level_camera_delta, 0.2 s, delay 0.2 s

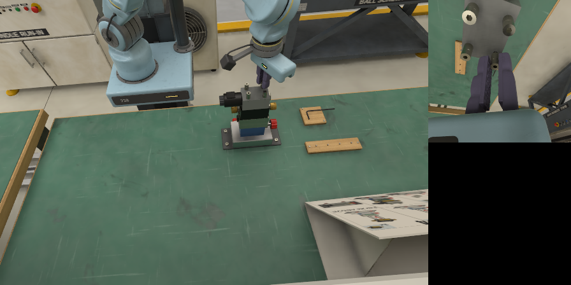R 95 435 476, 1 100 0, -56 0 83, 10. Base. Camera 654, -5 83 56, 100 5 0

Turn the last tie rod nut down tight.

R503500501500559500491 B500500500
